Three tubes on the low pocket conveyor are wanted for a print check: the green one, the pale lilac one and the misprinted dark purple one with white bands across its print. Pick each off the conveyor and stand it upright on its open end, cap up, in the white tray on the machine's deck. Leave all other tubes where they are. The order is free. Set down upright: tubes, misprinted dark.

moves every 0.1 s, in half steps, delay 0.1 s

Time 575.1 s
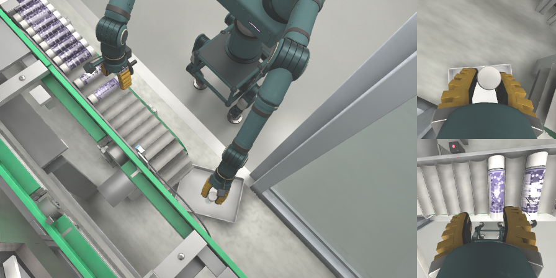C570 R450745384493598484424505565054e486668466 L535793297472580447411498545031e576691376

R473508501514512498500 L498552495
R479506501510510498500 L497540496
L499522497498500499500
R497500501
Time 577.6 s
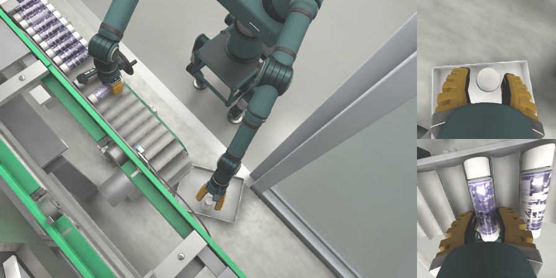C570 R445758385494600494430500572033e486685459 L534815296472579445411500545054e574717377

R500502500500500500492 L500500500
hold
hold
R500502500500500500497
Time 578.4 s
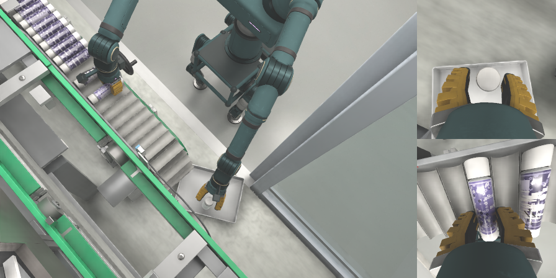C570 R445758385494600493430500572032e486684459 L534815296472579445411500545054e574716377

hold
R500486500 L501484503
R502466501 L504468506
R506442501500498500500 L506446511
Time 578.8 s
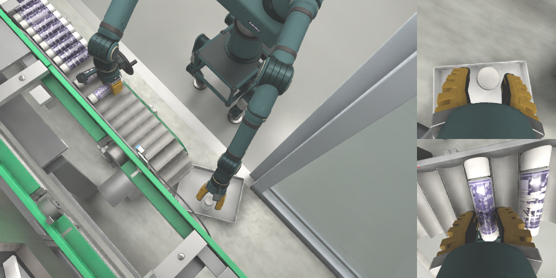C570 R445756385494600494430500572032e486684459 L534813296472579445411500545054e574715376

R512430499496496500500 L507432514
R528442493488486503500 L507412514502500501500
R547462489478478505500e498428541 L505402513504500500500
R560478486472474507500e496434542 L503394512509500500500
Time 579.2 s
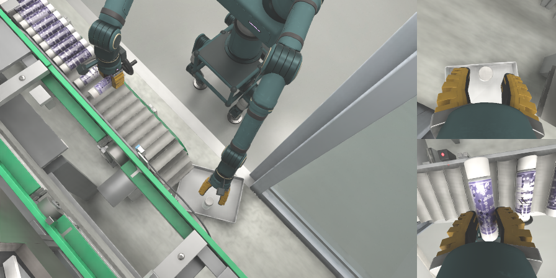C570 R449744384493599487425503566032e487674462 L536797299472579445411499545054e573698376

R560488486472474507500 L500396509511500501500
R560494484472474507500 L497392505511500501500
R558494485475474506500 L498396508511500501500
R555494486475474506500 L498394508513500501500
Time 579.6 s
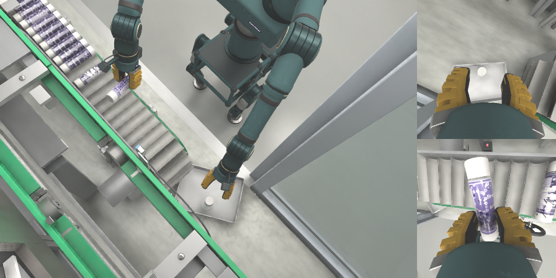C570 R462741381492594466414511549032e487661470 L536775301472582451410496544054e578678378

R557494487472472507500 L498392508513500501500
R558494485472474507500 L497398512513500500500
R558494485472474507500 L491396520515500500500
R558494485473472505500 L488398530517500501500
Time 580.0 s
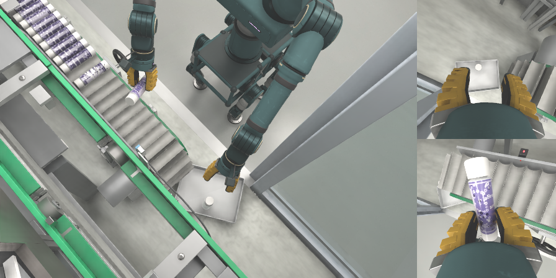C570 R475740377496585447405513529032e488656475 L535752304472586458410491544054e585663383

R558492485472472507500 L484402539519500502500e528450524
R558494485472474507500 L477410549523500502500e522456524
R560494486473474505500 L473422558525500503500
R558494485475474506500 L463432569527502504500
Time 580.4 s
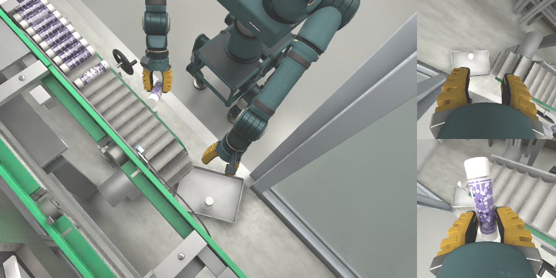C570 R487739374504572431401512507032e488654477 L532732313470591472411484542054e590651389

R557494487474474508500 L458442580528500502500
R554494488475474506500 L459456584530500503500
R550496488476476504500 L455466587530500503500
R541496488480480504500 L456470585528500502500
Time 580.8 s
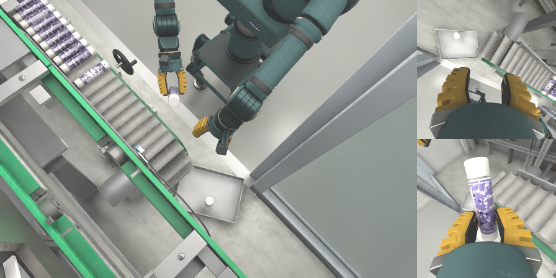C570 R499737371515559421401506486032e487655476 L524720330468594490411474538054e591644394

R536496490482484505500 L460474576526500501500
R529498494487488505500 L469478563521500503500
R522498495490490502500 L473482554519500502500
R512498497 L478484543515502500500
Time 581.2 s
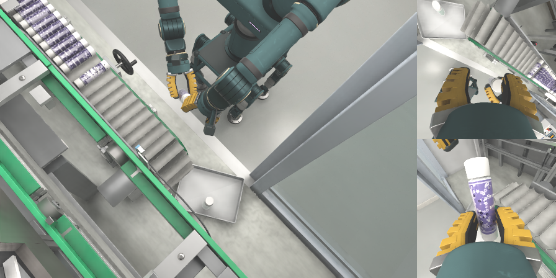C570 R506737370522550416403500475032e486658475 L516715346466594506412466532054e590641398

R503500499498498499500 L482488534511502501500
L491494520506500501500
hold
hold
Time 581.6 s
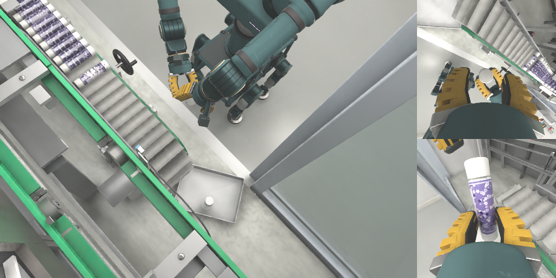C570 R507736369524549416404500473032e485659475 L513712352466593513412464530054e589640399

hold
L498514510
L495530520
L492540527
L491544529
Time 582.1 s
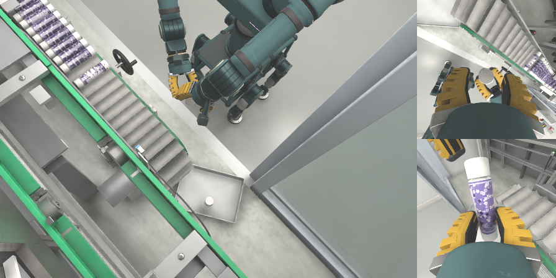C570 R507736369524549416404500473032e485659475 L512716354466593513412464530054e589640399

L493540525
L495532520
L497520512
L499510506
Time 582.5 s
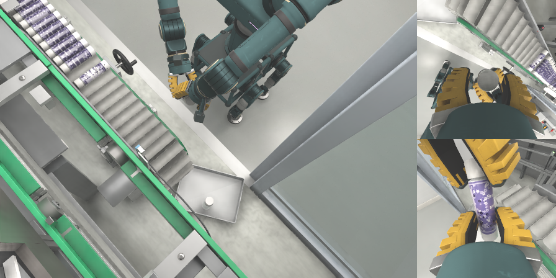C570 R507736369524549416404500473032e485659475 L511724359466593513412464530054e587641399

hold
hold
L500500500500500500471
hold
hold
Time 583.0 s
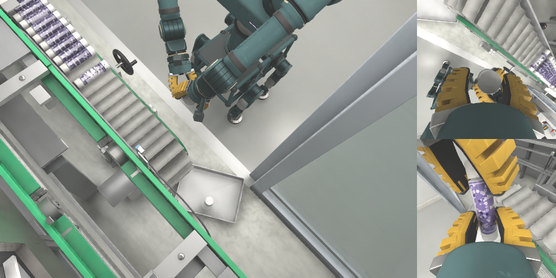C570 R507736369524549416404500473032e485659475 L510725360466593513412464530054e587641399

hold
hold
hold
L500500500500500500492
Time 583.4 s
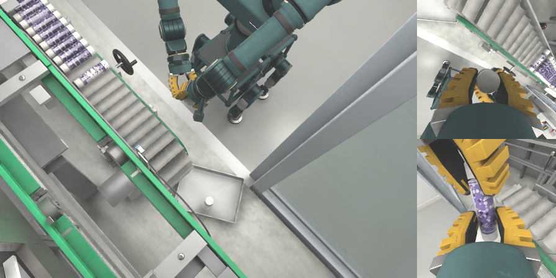C570 R507736369524549416404500473031e485659475 L510725360466593513412464530031e587641399

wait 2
R500500500500500500525
hold
L500500500500500500505
hold
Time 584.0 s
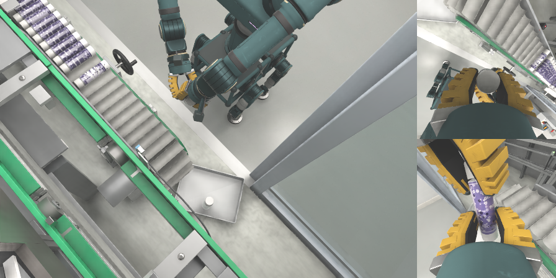C570 R507736369524549416404500473031e485659475 L510725360466593513412464530030e587641399

hold
hold
R498498504 L501502498
R495488520 L509506491498498499500
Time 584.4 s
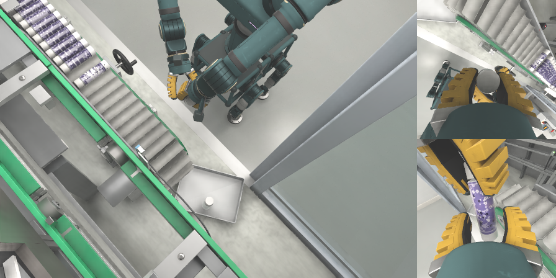C570 R507736369524549416404500473054e485659475 L510725360466593513412464530031e587641399

R487478538 L518512480497494496500
R472472555504506500500 L529518465494492495500
R456476561512512497500 L540526452492490494500
R443490546520518496500 L551532438488486492500
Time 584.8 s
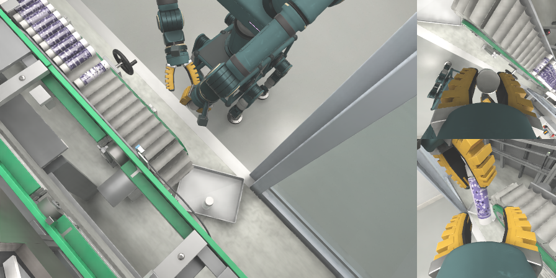C570 R504733377522550416403501475054e484654482 L514728356468594509410467528031e587641398

R435508527525522494500 L557538429486484491500
R435516516526524492500 L558540428486482491500
R433518515528526491500 L563542426486482491500
R433516515528526491500 L562540428485482491500
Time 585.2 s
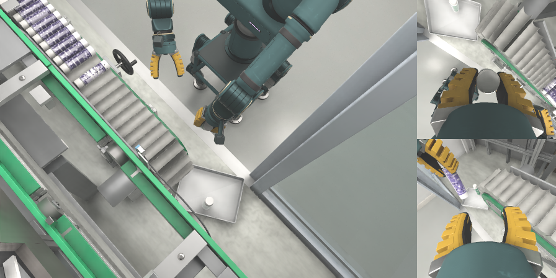C570 R491733384513562423401508490054e481651489 L526735342473596498406474520031e588644395

R435516516528526493500e491510505 L561540427485482491500
R433516515528526493500e494512499 L559546426485482489500
R433516515528526493500e494512493 L557550429487482490500
R435514516528524493500 L555554435486482491500
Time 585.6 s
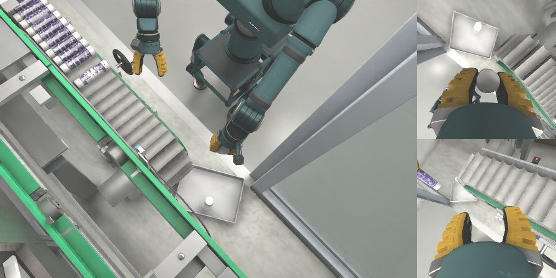C570 R477736387503577436402514512054e479654490 L539745326481597485402483510031e587649391

R435514516528526493500 L554562437485482491500
R435516516528526493500 L548570441485482491500
R436516514527524495500 L541576446485482491500
R433516515528524493500 L535586454485482491500
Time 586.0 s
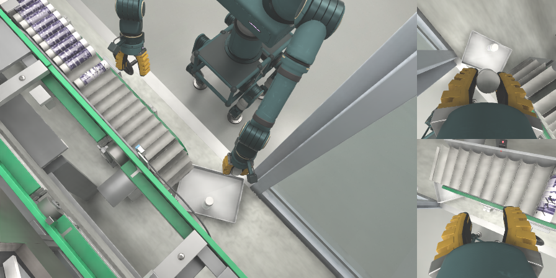C570 R463739391497588452407515533054e478657487 L550758312491596473401490498031e583659385

R433516515528526493500 L526592463486484491500
R435516516528526493500 L514598474488486492500
R438516515527526495500 L508598484488486492500
R438514515527524495500 L502594490490488493500
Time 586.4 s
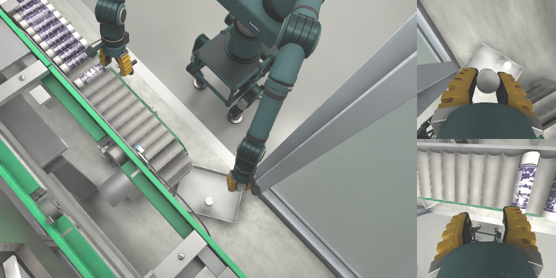C570 R449743394495596472415511552054e478663481 L556777304500593464401495487031e575674381

R445514514522520495500 L500582491492490494500
R456512510520518496500 L501570494493492497500
R463510509517516497500 L502560496493494497500
R468508507512512497500 L502548496495494497500
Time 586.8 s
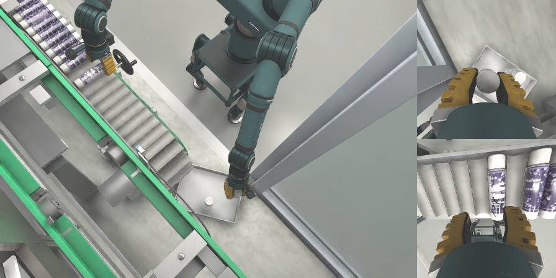C570 R437746397496599490425504566054e477673474 L557795302508591458402499479031e567691380

R474506508510510498500 L499540497496494498500
R485504504507506499500 L499522497
L503506499498500499500
L502500501
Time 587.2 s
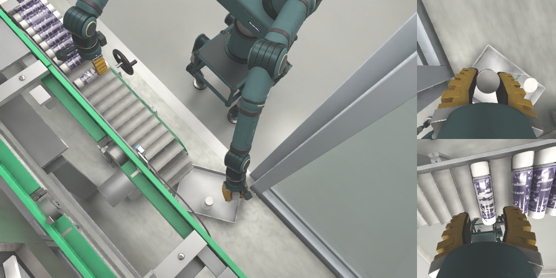C570 R432747399498600497430500572054e478681469 L557803301510589456403499476031e564700381

hold
hold
L500500500
R500504500 L500506500
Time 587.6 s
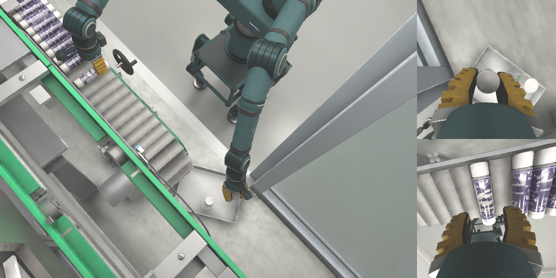C570 R432747398498600498430500572054e478681469 L557803301510589456403500476031e564700381

R500514500 L500520500
R500524500 L500534500
R501532498 L498538499
R500532500 L500536500
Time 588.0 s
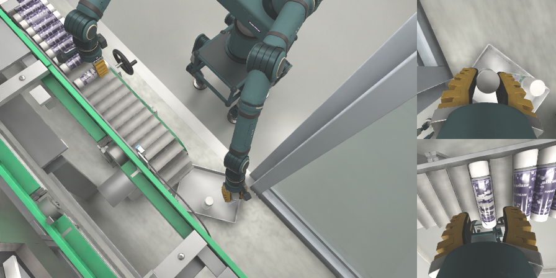C570 R432751398498600498430500572054e478682469 L557808301511589456403500476031e564704381

R500532500 L502530501
R498526499 L500522500
R500520500 L498512499
R499514502 L500508500
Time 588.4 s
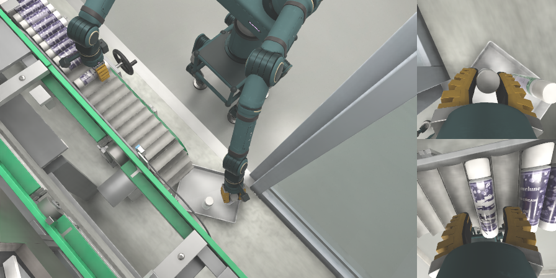C570 R432757398498600498430500572054e478686468 L557814301511589456403500476031e564710381

R500508500
hold
hold
R500500500500500500471 L500504500501500498524
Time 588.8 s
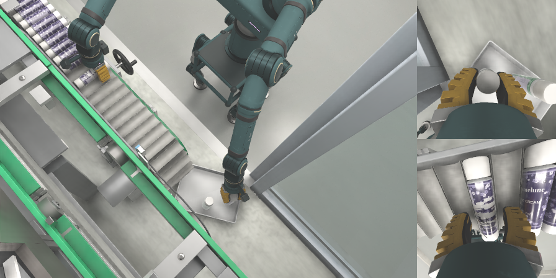C570 R432758398498600498430500572054e477687467 L557814301510589455403499476031e564711381

hold
hold
hold
hold
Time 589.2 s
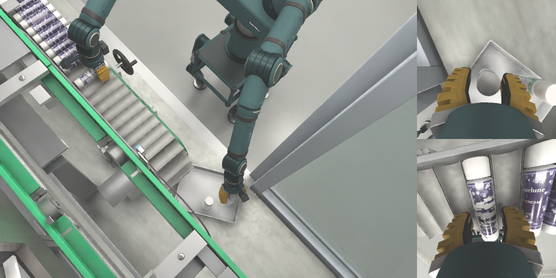C570 R432758398498600498430500572041e477687468 L557815301511589456403500476054e564711381

hold
R500502500500500500492
hold
R500504500500500500496
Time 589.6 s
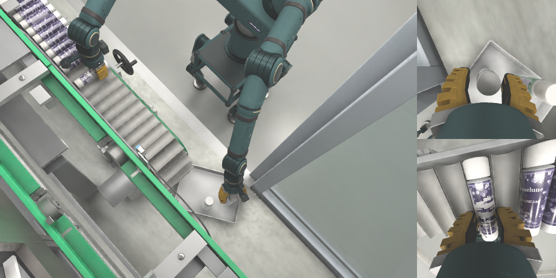C570 R432758398498600498430500572032e477687468 L557815301511589456403500476054e564711381

hold
hold
hold
hold
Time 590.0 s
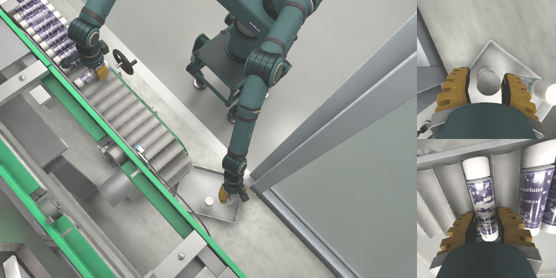C570 R432758398498600498430500572032e477687468 L557815301511589456403500476054e564711381

hold
R500486500 L499486502
R502466501 L499468506
R507442499497498501500 L498446508
